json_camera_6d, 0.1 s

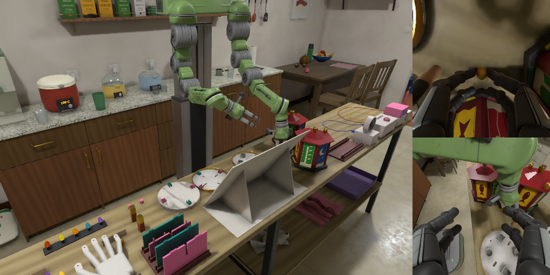R 213 -91 1290, 72 32 62, 49 40 -77, 80, tips 18 -48 147, 18 48 147, -18 47 147, -18 -48 147. L 404 81 1342, 20 92 33, 55 -38 74, 19, tips 18 17 147, 18 -18 147, -18 -18 146, -18 19 146. Base. Camera 709, 0 -89 -46
{"right": {"position": [0.213, -0.091, 1.290], "rotation": [0.498, -0.857, -0.129, 0.489, 0.401, -0.775], "gripper": 0.080, "thumb": [0.018, -0.048, 0.147], "index": [0.018, 0.048, 0.147], "middle": [-0.018, 0.047, 0.147], "ring": [-0.018, -0.048, 0.147]}, "left": {"position": [0.404, 0.081, 1.342], "rotation": [-0.808, -0.032, 0.589, 0.555, -0.381, 0.740], "gripper": 0.019, "thumb": [0.018, 0.017, 0.147], "index": [0.018, -0.018, 0.147], "middle": [-0.018, -0.018, 0.146], "ring": [-0.018, 0.019, 0.146]}, "base": [0.000, 0.000, 0.000]}

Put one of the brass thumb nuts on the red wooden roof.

{"right": {"position": [0.213, -0.091, 1.290], "rotation": [0.499, -0.857, -0.128, 0.489, 0.401, -0.775], "gripper": 0.080, "thumb": [0.018, -0.048, 0.147], "index": [0.018, 0.047, 0.147], "middle": [-0.018, 0.047, 0.147], "ring": [-0.018, -0.047, 0.147]}, "left": {"position": [0.404, 0.080, 1.342], "rotation": [-0.808, -0.033, 0.589, 0.555, -0.381, 0.740], "gripper": 0.011, "thumb": [0.018, 0.013, 0.147], "index": [0.018, -0.013, 0.146], "middle": [-0.018, -0.014, 0.146], "ring": [-0.018, 0.015, 0.146]}, "base": [0.000, 0.000, 0.000]}
